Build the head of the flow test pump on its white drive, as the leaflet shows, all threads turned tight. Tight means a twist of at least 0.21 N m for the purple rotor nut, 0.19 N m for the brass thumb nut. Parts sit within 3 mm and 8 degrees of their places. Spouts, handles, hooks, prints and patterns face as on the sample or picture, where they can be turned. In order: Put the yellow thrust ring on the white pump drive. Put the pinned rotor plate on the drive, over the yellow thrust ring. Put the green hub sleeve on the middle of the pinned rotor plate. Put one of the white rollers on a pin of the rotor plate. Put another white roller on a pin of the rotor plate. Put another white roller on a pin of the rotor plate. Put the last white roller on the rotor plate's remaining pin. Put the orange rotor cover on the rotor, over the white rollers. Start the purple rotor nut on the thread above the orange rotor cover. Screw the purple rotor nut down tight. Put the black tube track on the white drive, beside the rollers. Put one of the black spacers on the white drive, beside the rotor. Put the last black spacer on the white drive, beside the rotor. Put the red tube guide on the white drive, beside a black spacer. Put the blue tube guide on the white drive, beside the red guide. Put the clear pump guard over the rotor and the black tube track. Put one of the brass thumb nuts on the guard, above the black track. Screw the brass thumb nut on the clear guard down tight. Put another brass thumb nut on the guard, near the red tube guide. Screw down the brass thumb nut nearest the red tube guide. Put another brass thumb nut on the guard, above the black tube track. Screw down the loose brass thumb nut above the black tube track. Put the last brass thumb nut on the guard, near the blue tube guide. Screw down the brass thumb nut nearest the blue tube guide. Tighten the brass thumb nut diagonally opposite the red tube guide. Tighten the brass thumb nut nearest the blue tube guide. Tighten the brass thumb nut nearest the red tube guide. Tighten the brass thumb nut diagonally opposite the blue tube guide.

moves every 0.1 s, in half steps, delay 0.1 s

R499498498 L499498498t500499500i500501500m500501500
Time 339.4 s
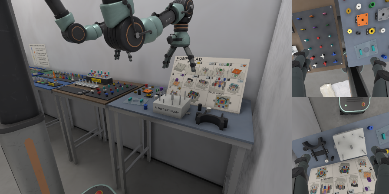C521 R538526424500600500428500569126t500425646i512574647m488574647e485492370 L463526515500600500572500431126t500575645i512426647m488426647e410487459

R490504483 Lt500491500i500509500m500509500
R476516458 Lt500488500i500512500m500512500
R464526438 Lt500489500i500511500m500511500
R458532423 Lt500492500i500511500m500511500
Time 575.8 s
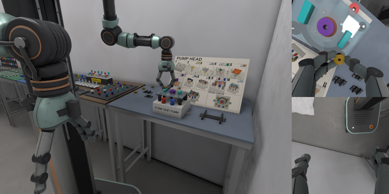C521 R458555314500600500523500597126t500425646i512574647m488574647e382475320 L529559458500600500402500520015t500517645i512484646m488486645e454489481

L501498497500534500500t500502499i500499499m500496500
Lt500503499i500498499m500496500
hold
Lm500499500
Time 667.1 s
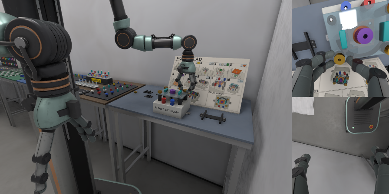C521 R458555314500600500523500597126t500425646i512574647m488574647e382475320 L553559443499600500417499555024t500521645i512480647m488480646e476494460

L498498501500450500500t500495500i500505500m500505500
L500498500499524498500t500495499i500504499m500503499
L499498503499572498500t500485493i500511495m500512495
L499498503500586500500t500476487i500518491m500518492
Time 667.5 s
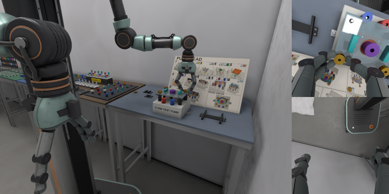C521 R458555314500600500523500597126t500425646i512574647m488574647e382475320 L553559443500600500409500542017t500518646i512484647m488483646e476494460

L501498502500588500500t500478489i500516493m500516493
L503498501500588500500t500480491i500515494m500516494
L503496501500588500500t500490496i500507498m500507498
L503496501499586498500t500501500i500499500m500499500
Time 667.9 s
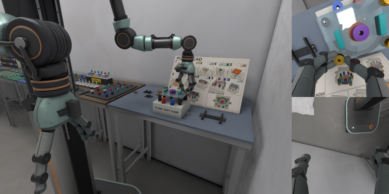C521 R458555314500600500523500597126t500425646i512574647m488574647e382475320 L553559443499600500454500589014t500516644i512486645m488485645e476494460

L500498500500542500500t500502500i500498500m500497500
L497498499500472500500t500503500i500498500m500496500
L497498499500428500500i500498500m500497500
L497498499500414500500
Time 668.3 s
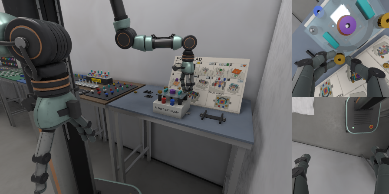C521 R458555314500600500523500597126t500425646i512574647m488574647e382475320 L553559443500600500463500593020t500519645i512483646m488482645e476494460

L497498499500412500500
L497500499500412500500t500501501i500499501m500498501
L497500499500412500500t500497501i500503501m500503501
L497498499500414500500m500503501
